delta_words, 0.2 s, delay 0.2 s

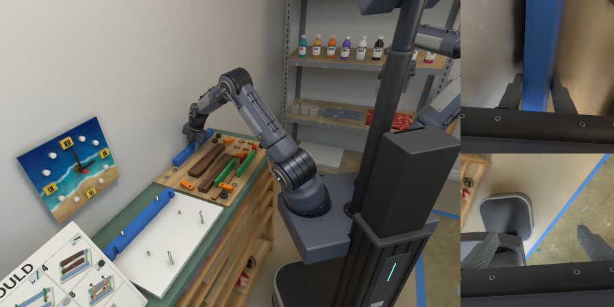R 629 456 1049, 0 100 0, 98 0 20, 110. L -239 697 1108, -31 93 16, 83 35 -43, 38. Base. Camera 1591, -4 56 83, 100 7 0

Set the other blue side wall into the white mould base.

R right 1 L right 0 tipaway 0 close 37 B500500500
